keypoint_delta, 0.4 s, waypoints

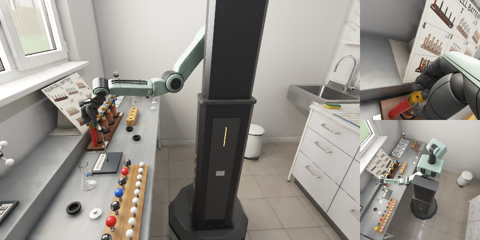R -471 466 909, -4 100 4, -76 -5 64, 15, tips 14 40 147, 31 76 150, 8 72 148, -13 51 67. Base. Camera 627, 0 44 90, 100 -1 0

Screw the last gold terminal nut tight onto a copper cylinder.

R499499498503501496496500502t500499500i500501500m500501500r500500500 B500500500
